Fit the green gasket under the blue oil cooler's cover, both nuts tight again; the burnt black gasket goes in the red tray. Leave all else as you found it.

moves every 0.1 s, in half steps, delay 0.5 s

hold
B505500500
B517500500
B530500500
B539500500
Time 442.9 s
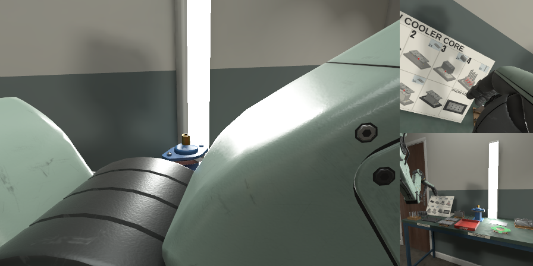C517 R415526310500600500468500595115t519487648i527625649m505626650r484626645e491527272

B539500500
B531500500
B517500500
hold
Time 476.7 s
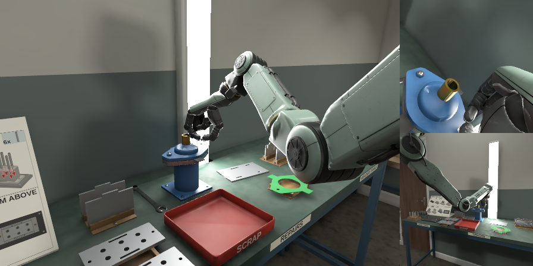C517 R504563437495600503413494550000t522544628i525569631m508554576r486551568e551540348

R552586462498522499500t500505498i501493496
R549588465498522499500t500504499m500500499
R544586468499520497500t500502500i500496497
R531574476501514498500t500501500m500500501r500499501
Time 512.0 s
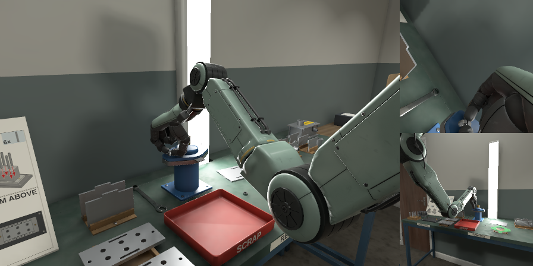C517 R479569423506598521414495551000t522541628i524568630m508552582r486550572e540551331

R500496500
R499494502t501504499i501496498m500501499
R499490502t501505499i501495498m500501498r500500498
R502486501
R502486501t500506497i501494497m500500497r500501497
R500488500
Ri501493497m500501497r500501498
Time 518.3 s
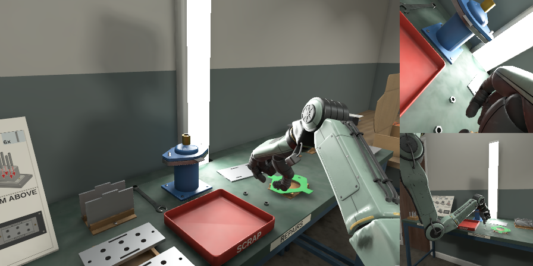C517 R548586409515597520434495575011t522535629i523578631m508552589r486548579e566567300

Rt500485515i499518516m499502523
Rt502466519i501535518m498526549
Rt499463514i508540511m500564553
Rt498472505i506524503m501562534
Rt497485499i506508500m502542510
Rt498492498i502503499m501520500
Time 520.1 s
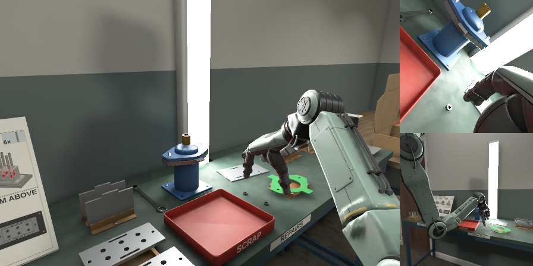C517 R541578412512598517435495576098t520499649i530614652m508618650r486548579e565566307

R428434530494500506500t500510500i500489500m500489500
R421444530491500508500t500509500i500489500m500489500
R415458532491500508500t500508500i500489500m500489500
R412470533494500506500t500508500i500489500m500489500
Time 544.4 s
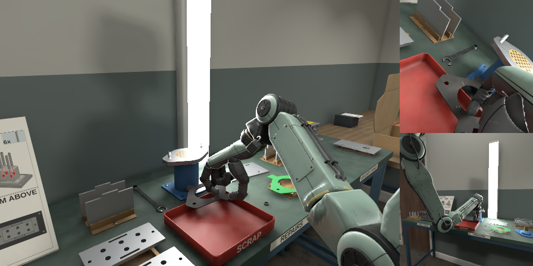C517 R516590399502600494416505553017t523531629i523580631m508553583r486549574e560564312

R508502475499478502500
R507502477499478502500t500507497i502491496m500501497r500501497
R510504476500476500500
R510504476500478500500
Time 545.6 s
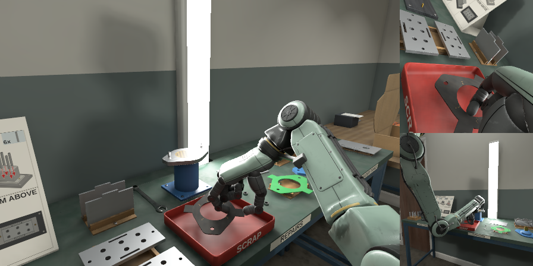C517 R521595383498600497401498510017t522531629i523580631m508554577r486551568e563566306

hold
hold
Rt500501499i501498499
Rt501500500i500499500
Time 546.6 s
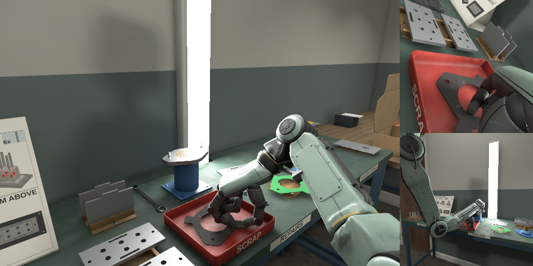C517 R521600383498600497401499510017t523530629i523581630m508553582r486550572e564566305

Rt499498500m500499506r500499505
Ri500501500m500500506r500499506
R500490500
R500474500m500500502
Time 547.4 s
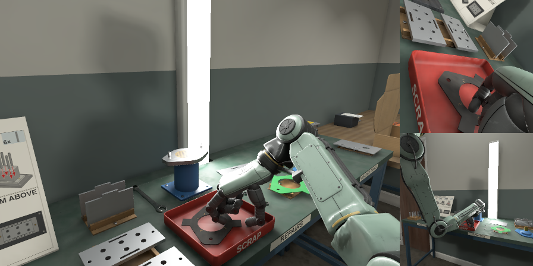C517 R521598383498600497401499510025t522525629i522587630m508553588r487549579e564566305

R574490546502526501500
R584496553502532501500
R587496557502532501500
R587498557502532501500
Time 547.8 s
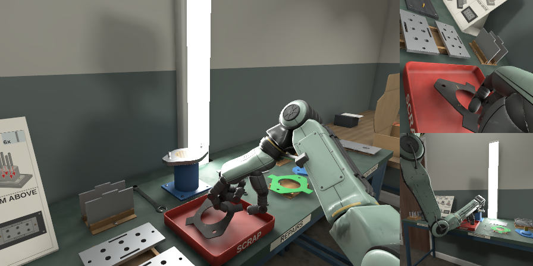C517 R526589386497600498401497516025t522525629i522587630m508552589r487549579e564565308

R587498557502534501500
R588498555503534499500
R588498555504532499500
R587498557504532501500
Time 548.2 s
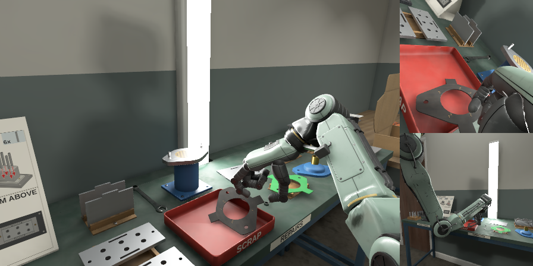C517 R542588396496600500407496536025t522525629i522587630m508552589r487549579e569564311

R580498552502532501500
R572498545503528499500
R554500534503520499500
R538498525503514499500
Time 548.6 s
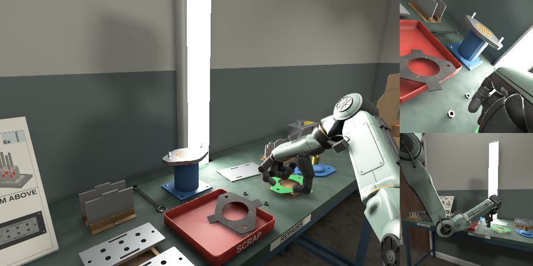C517 R561587409495600502419494558025t522525629i522587630m508552589r487549579e575562315

R521500515503510499500
R506500506
hold
hold
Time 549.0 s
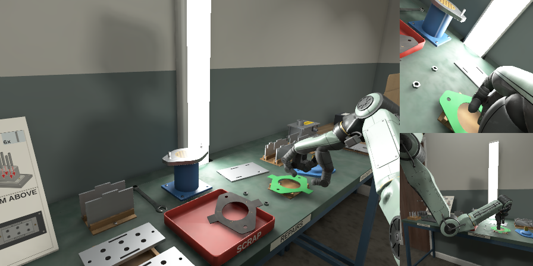C517 R577587419494600504432493573025t522525629i522587630m508552589r487549579e580560320

R494514500
R489528501
R489538501
R489542501501500498500
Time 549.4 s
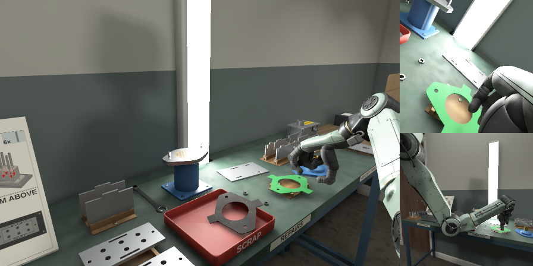C517 R580587421495600505436493576025t522525629i522587630m508552589r487549579e581560320

R494536500
R498524499
R500512500
hold
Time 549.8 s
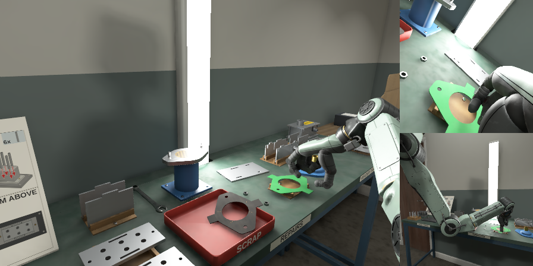C517 R578593421495600505436493576025t522525629i522587630m508552589r487549579e580560319

hold
Rt500502500i500498500
Rt500506499i500495500
hold
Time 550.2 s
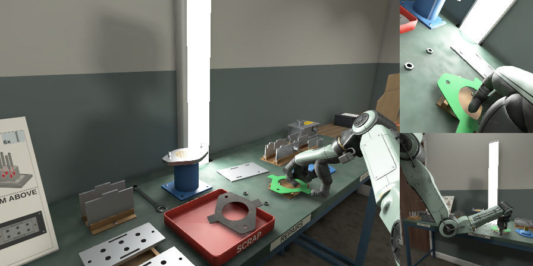C517 R577598421496600505436493576025t522525629i522587630m508552589r487549579e579561318

Ri500495500
Ri500495500
Rt500498500i500498499
Rt501500499i501497498m500500498r500500498
Rm500500496r500500496
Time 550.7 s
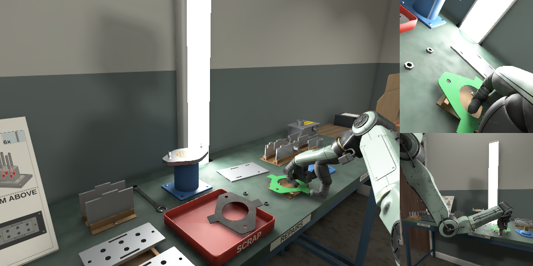C517 R577598421496600506436493576018t522530629i523583631m508552589r487549579e579561318

Rt501504499i501497499
Ri500497500m500500497r500500497
Rt500503500m500500497r500501498
hold
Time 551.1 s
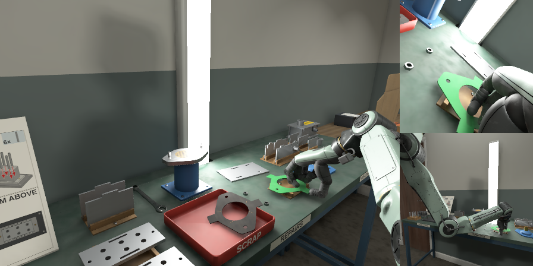C517 R577598421496600506436493576018t522529628i523581630m508552589r487549579e579561318

Rt500503499i501496499
R500500500
R500488500
R500474500
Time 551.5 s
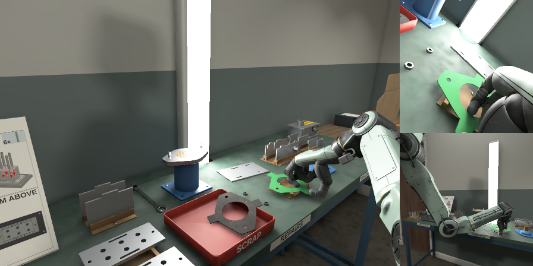C517 R578598421496600506436493576016t523531628i523580630m508552584r487549575e579561318

R492462500
R477454499
R451446502
R429444501
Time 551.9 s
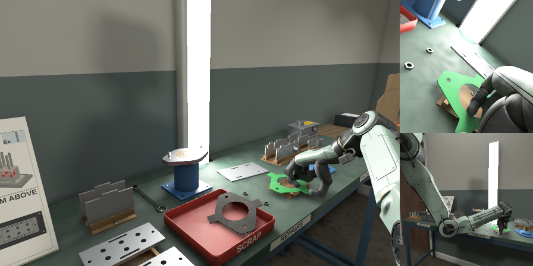C517 R578597421496600506435493576016t523531629i523580631m508552583r487550574e579561318

R416444499
R415446498
R416446499
R416446499
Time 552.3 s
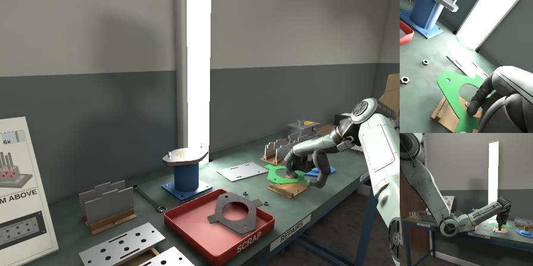C517 R570585421496600506436493576016t523531629i523580631m508552583r487550574e578560319

R415446498
R415448498
R410456499
R406464500
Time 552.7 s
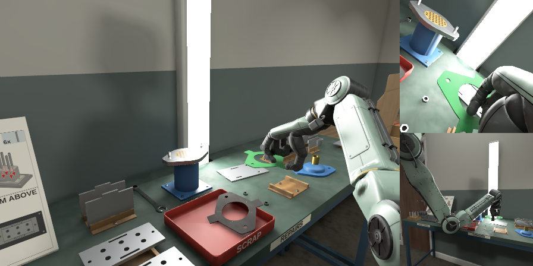C517 R553575421496600506436493576016t523531629i523580631m508552583r487550574e571560322

R404472499
R404482499
R402490499
R404498497
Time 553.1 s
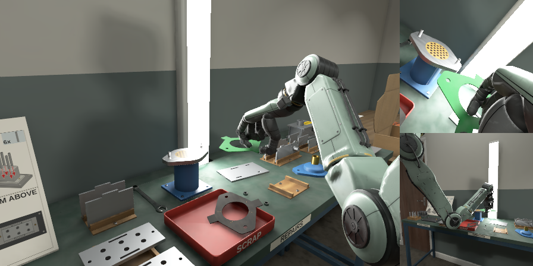C517 R534564421496600506436493576016t523531629i523580631m508552583r487550574e564557327

R416510499
R437520499
R465526499
R487526500
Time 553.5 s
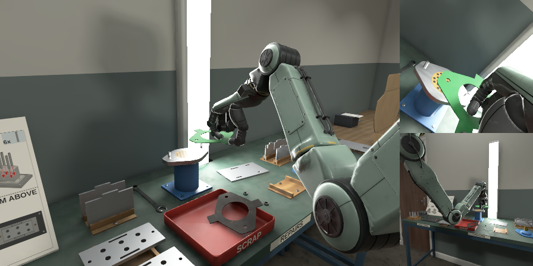C517 R512559421496600505436494576016t523531629i523580631m508552583r487550574e554555330

R498516499
hold
hold
hold
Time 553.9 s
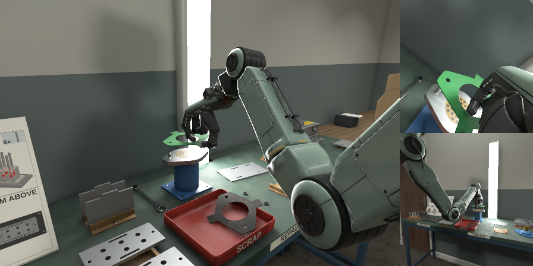C517 R498564420496600505436494576016t523531629i523580631m508552583r487550574e548554330

R502500501498500499500
R502500501495502496500
R502502501495502494500
R500502500495502494500
R500504500495502496500
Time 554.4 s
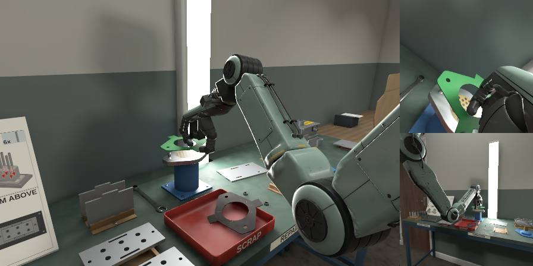C517 R498565420496600506436493576016t523531629i523580631m508552583r487550574e549555328

R502506501
R502506501
hold
hold
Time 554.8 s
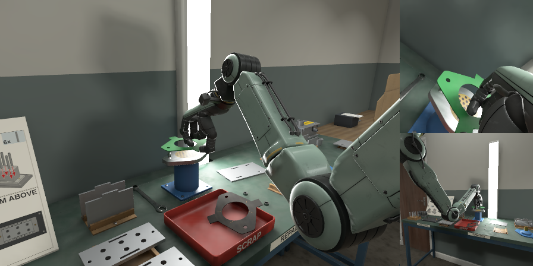C517 R498566420499600503436497577016t523531629i523580631m508552583r487550574e547553330

hold
R500500500
R500502500
R500504500
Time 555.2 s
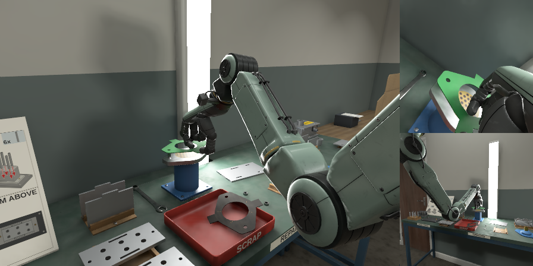C517 R498567420500600501437499577016t523531629i523580631m508552583r487550574e547553330

R500506500
R500508500
R500510500
R500514500
R500516500
R500516500t500504499i500496499r500500499
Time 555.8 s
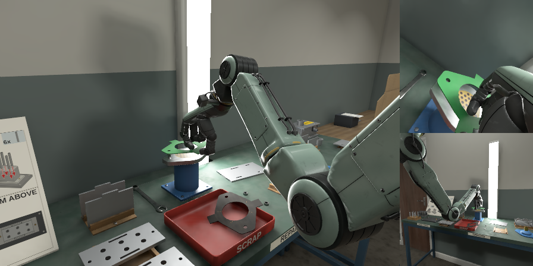C517 R498568420500600501437499577016t523531629i523580630m508552583r487550574e547553330

R500516500m500501499
R500510500m500501497r500500497
Rt500504498r500501497
Rm500500497
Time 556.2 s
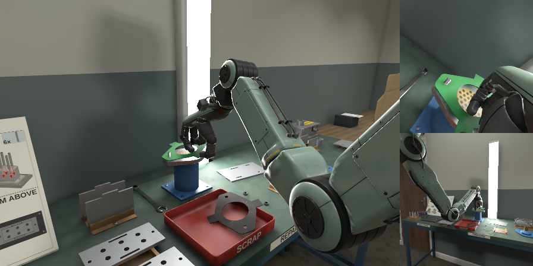C517 R498570420500600501437499577016t523531629i524580630m508552583r487550574e548554329

hold
Rt500503498i500497499
Rt500501500i500499500m500500501
Rt500499500i500501500
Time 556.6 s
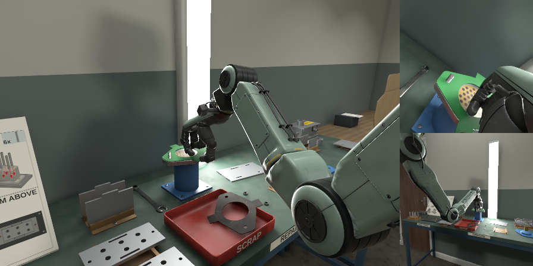C517 R498572420500600501437499577017t522531630i523580630m508553580r487550571e548555328

hold
Rt500499500i500501500
Rt500498500i500502500
Rt500496500i499504500
Rt500495500i499507500m500500503r500499503
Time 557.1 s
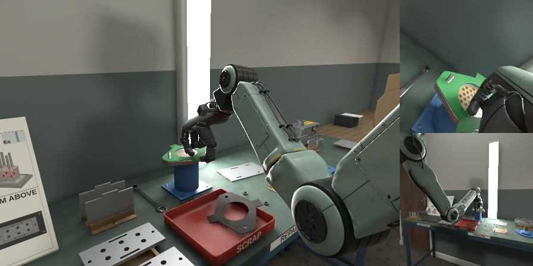C517 R498572420500600501437499577017t522530630i523580630m508553580r487551570e548555328

Rt500497499i499506500m500499506r500498506
Rm500500507r500499506
Ri500502500m500500506r500499505
Rr500500503
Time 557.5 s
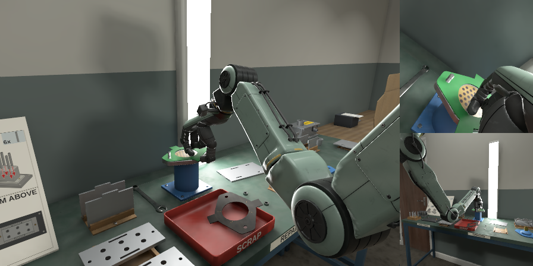C517 R498572420500600501437499577021t522528630i523582630m508553580r487551570e548555328

Ri500499500m500500502r500499503
hold
Rr500500501
hold
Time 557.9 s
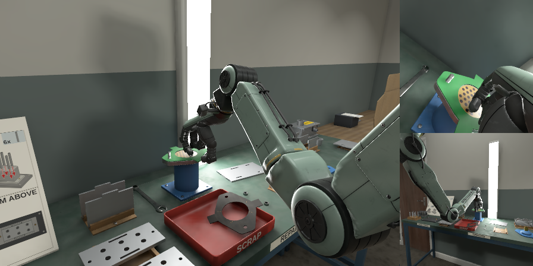C517 R498572420500600501437499577026t522525629i522588630m508553587r487549577e548555328

hold
R500482500
R500462500
R503452499
R506454495501496498500
R516468490503486497500
R526486485504478495500
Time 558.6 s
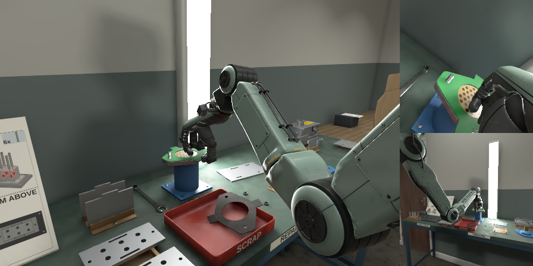C517 R498572420500600501437500577026t522525629i522587630m508553589r487548580e548554329

R534504479504472495500
R537512476506468494500
R537518474506466494500
R537522476506466494500
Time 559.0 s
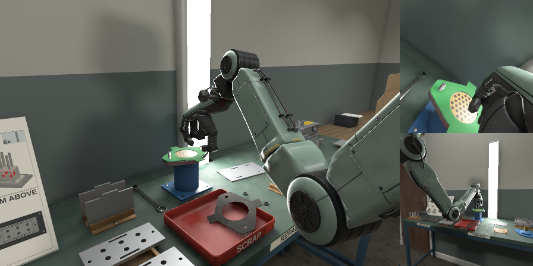C517 R499562420501600502435499576026t522525629i522587630m508553589r487548580e548552332

R536526478506466494500
R536530478506466494500
R536530478506466494500
R534530477506466494500
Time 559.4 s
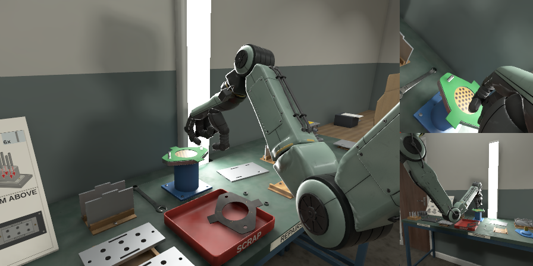C517 R508564414504600508417499556026t522525629i522587630m508553589r487548580e553555329

R534528477506466494500
R534530477507466492500
R536530478507466492500
R536528478504466493500
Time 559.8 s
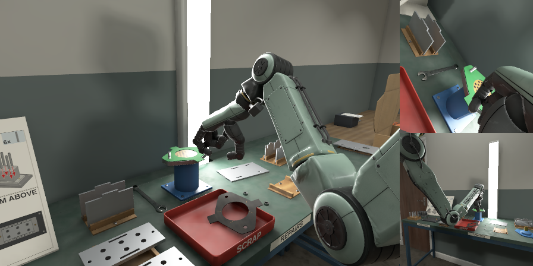C517 R516570410506599515405501532026t522525629i522587630m508553589r487548580e557558325

R536530478504468493500
R534528477506468494500
R531526480506470494500
R526522483504474493500
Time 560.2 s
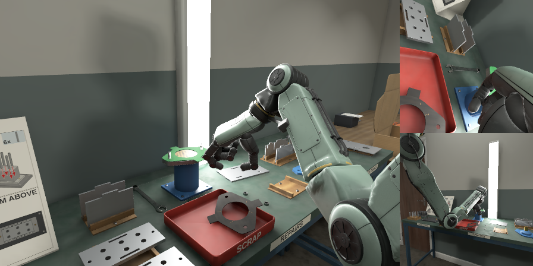C517 R523575405507597522401505510026t522525629i522587630m508553589r487548580e561560321

R520516490504482495500
R513510493501490498500
R506504495501494498500
hold
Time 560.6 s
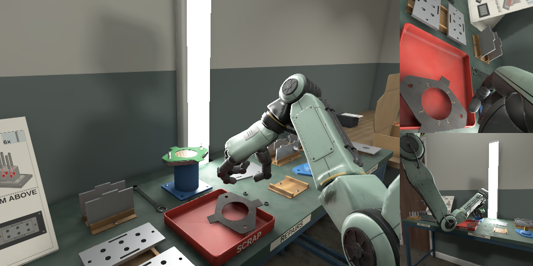C517 R531582401505596528402509485026t522525629i522587630m508553589r487548580e564562318

R500500500
hold
R500502500498502499500
R499510496494502500500
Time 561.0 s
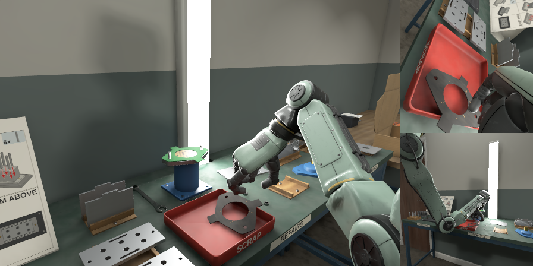C517 R535585399504595531405513472026t522525629i522587630m508553589r487548580e565562316

R497520489490502499500
R497530489490502499500
R497538489490502499500
R498534493
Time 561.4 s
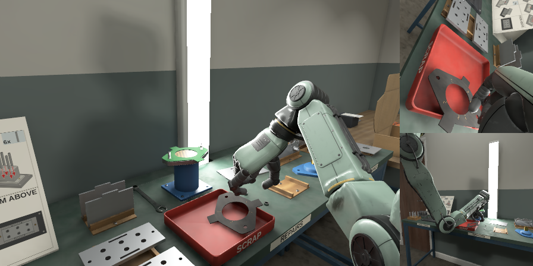C517 R535585398504595531405513473026t522525629i522587630m508553589r487548580e565562317

R499524497
hold
R500502500
R500500500
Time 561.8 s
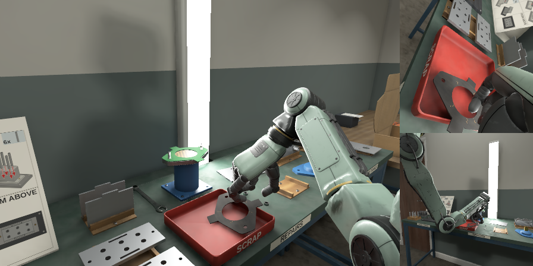C517 R534593396506597523404512473026t522525629i522587630m508553589r487548580e564563316

hold
Rt500502500i500499500
Rt500505500i500495500
hold
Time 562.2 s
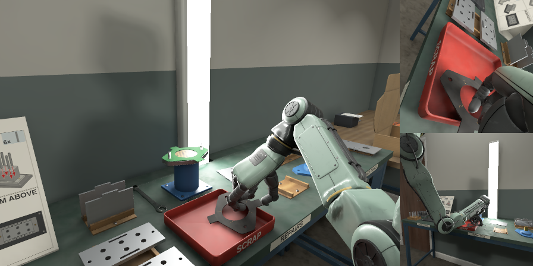C517 R534595395505597523404512473025t522525629i522587630m508553589r487548580e564563315

Rt500504500i501495500
Ri500498500
Rt500500499r500500499
Rt500502499i500496499m500500497r500500497
Rt501505498i501494497m500500496r500500496
hold
Rt500507498i501493498m500500496r500500497
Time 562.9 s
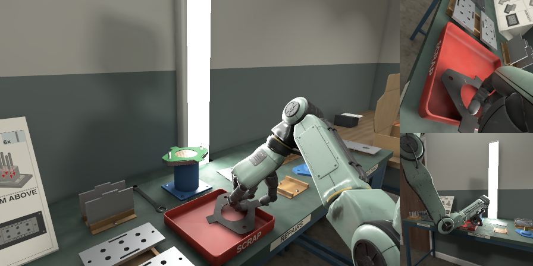C517 R534595395505597523404512473019t522529629i523583630m508553589r487548580e564563315

Rt500507498i501493499m500500496r500500497
Rt500506499m500500496r500500497
Rt500502500i500496500m500500496r500501497
Ri500497499
Rm500501500
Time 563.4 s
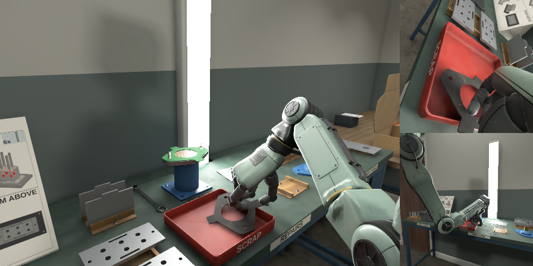C517 R534595395505597523404512473017t522531628i523581629m508553584r487549575e564563315

R500502500m500500502r500500501
R500490500
R496478499498502499500
R490478493497508501500t501503499i501495499m500500501r500500501
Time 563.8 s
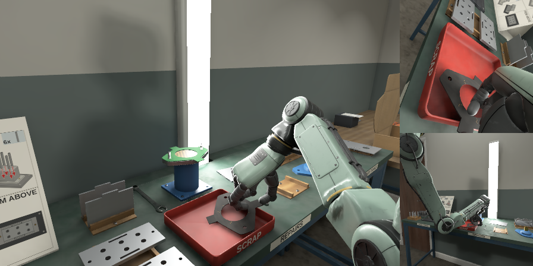C517 R534594395505597523404512473017t522531629i523581630m508553580r487550571e564563315

R483484486496512505500r500501500
R479492481494516506500t500503499m500500498r500501498
R477496480494518506500
R477500480494518506500m500500497r500500498
R475500480494518506500
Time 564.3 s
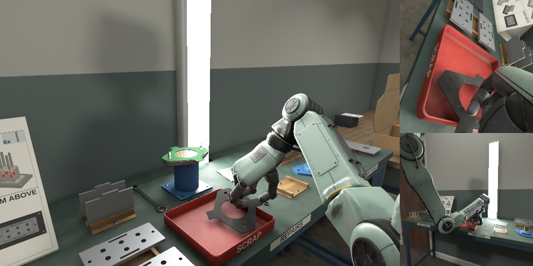C517 R533591395506597522404512474016t522531629i523580630m508553581r487549572e564563315

R475498480494518506500
R476500478494518506500
R477500480494516506500
R477502480494516506500
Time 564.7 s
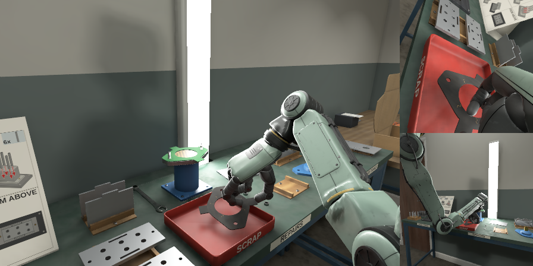C517 R528590390504599517401506488016t522531629i523580631m508553580r487550571e564564311

R481514486494512505500r500501499
R490528491497508503500m500501499
R495536494
R498536499
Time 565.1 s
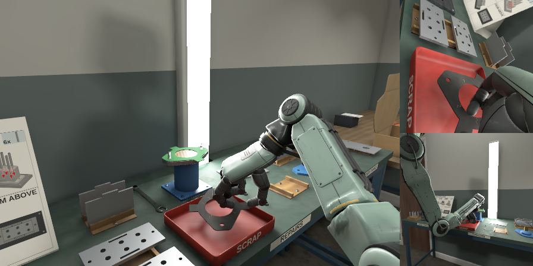C517 R523590386502599512400502500016t522531629i523580631m508553579r487550570e563566305

R500530500
R501520498
hold
R502502501
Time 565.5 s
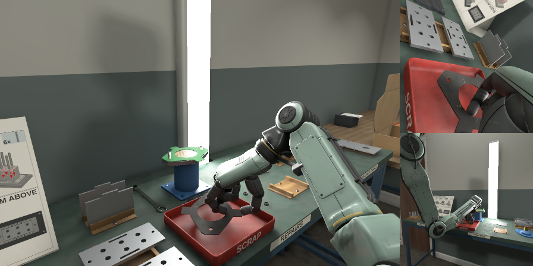C517 R519595383500600509400499509016t522531629i523580631m508554578r487551569e563567301

hold
hold
Rt500502499i500497499
Rt500501500i500499500
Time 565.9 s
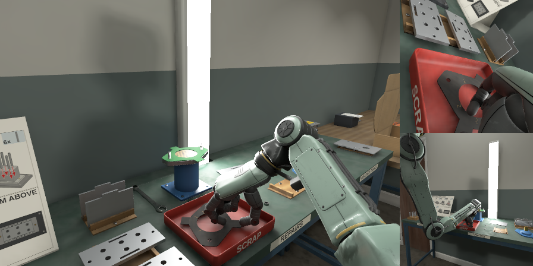C517 R519600383499600509400499508016t522531629i523580631m508554578r487551569e564567299

Rt500499500i500501500
hold
Rt500498500i500501500
Ri500501500
Rt500497500i500504500
Rt500495500i499507500m500499503r500499503
